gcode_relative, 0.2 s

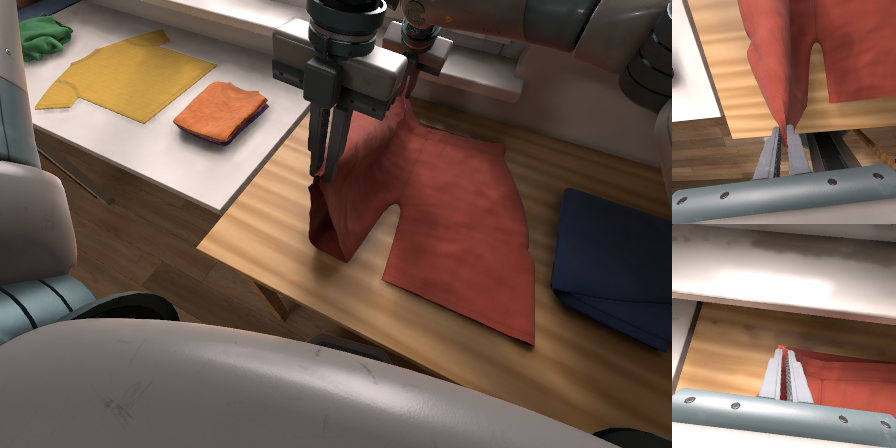R 791 11 102, 41 0 -91, -20 -98 -9, 8. L 381 105 230, -12 11 -99, -20 -98 -9, 11. Base. Camera 122 20 536, 49 13 -86, 25 -97 0

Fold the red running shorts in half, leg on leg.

T1 G91 G1 X0.2 Y1.2 Z-0.2 A-0.1 B0.0 C0.0 S5.1
T2 G91 G1 X0.2 Y1.4 Z-0.2 A-0.1 B0.0 C0.0 S5.4
M100 (base) -4.4 -22.6 0.0
